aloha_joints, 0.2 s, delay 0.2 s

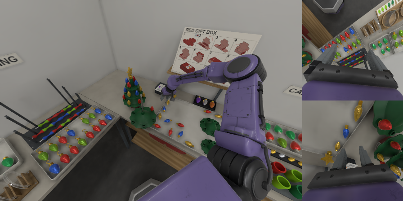R joints 134 44 11 91 -41 -40 33, 575 -398 142, 29 7 -95, 19 97 13, 40. L joints 168 44 16 88 -9 -110 34, 475 401 424, 0 0 -100, 21 98 0, 94. Torso joints 751. Base. Head -28 46. Camera 121 -38 708, 61 -33 -72, -47 -88 0
[2.931, 0.766, 0.280, 1.544, -0.164, -1.920, 0.593, 1.00, 2.344, 0.776, 0.199, 1.595, -0.712, -0.702, 0.581, 0.42, 0.751, 0.000, 0.000, 0.000, -0.487, 0.803]

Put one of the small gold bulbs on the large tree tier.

[2.930, 0.766, 0.280, 1.544, -0.164, -1.920, 0.593, 1.00, 2.048, 0.583, 0.162, 1.236, -0.561, -0.759, 0.933, 0.42, 0.751, 0.000, 0.000, 0.000, -0.487, 0.800]
